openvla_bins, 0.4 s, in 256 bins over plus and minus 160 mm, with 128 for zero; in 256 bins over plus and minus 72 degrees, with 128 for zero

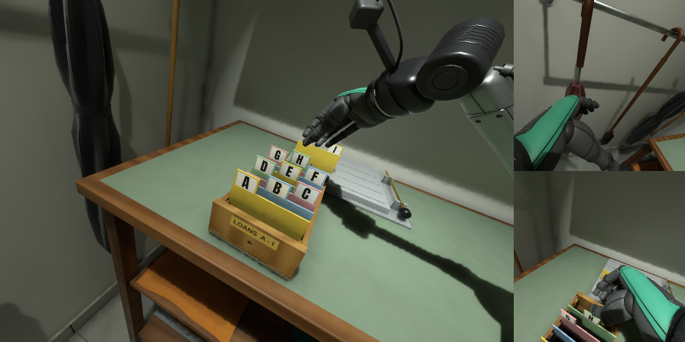R 106 -69 391, -60 55 59, 31 -52 80, 15, tips 15 32 125, 21 62 126, 4 62 125, -12 62 121, -28 64 109. L -344 -43 -158, 9 20 98, 93 34 -16, 96, tips 15 12 123, 21 -106 124, 4 -106 125, -13 -107 122, -28 -104 102. Base. Head -33 9. Camera 261, 24 -83 -50

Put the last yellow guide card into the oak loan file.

177 112 177 124 131 123 40 128 128 128 128 128 128 128 128 128 128 128 128 128 128 128 128 128 128 128 128 128 255 128 128 128 128 128 128 128 128 128 128 128 128 128 128 128 128 128 128 128 128
